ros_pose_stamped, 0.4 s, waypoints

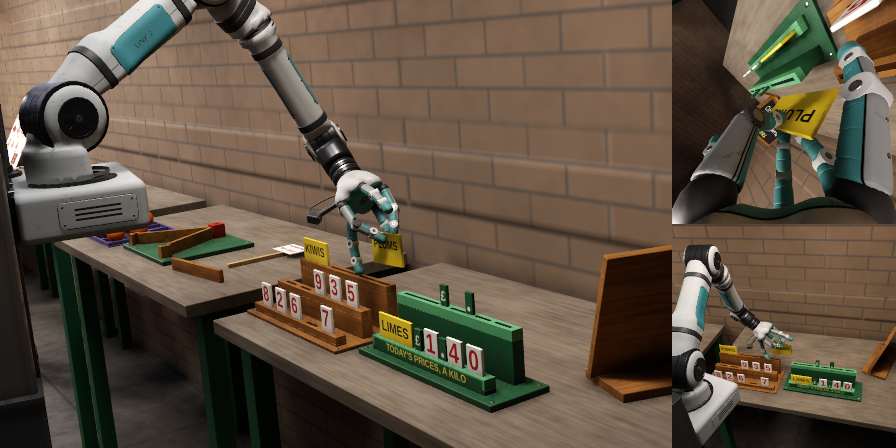R 604 -18 198, 16 -73 -66, 98 19 2, 2, tips 0 -9 145, 90 -29 145, 6 7 147, -6 7 147, -90 -29 145. Base. Camera -36 -1619 585, 32 93 -20, 94 -34 -9
pose: {position: {x: 0.6045, y: -0.0178, z: 0.1983}, orientation: {x: 0.583, y: 0.701, z: -0.253, w: 0.323}}
gripper: {position: 0.0019}
thumb: {thumb_x: 0.0000, thumb_y: -0.0091, thumb_z: 0.1453}
index: {index_x: 0.0899, index_y: -0.0293, index_z: 0.1448}
middle: {middle_x: 0.0058, middle_y: 0.0068, middle_z: 0.1471}
ring: {ring_x: -0.0056, ring_y: 0.0069, ring_z: 0.1466}
little: {little_x: -0.0897, little_y: -0.0292, little_z: 0.1450}
base: {forward: 0.0000, left: 0.0000, turn_left: 0.000}

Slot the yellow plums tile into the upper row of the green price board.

pose: {position: {x: 0.6168, y: -0.1044, z: 0.1822}, orientation: {x: 0.580, y: 0.698, z: -0.260, w: 0.330}}
gripper: {position: 0.0085}
thumb: {thumb_x: 0.0000, thumb_y: 0.0119, thumb_z: 0.1305}
index: {index_x: 0.0895, index_y: -0.0292, index_z: 0.1450}
middle: {middle_x: -0.0082, middle_y: -0.0103, middle_z: 0.1321}
ring: {ring_x: 0.0068, ring_y: -0.0103, ring_z: 0.1318}
little: {little_x: -0.0890, little_y: -0.0291, little_z: 0.1454}
base: {forward: -0.0001, left: -0.0003, turn_left: 0.000}
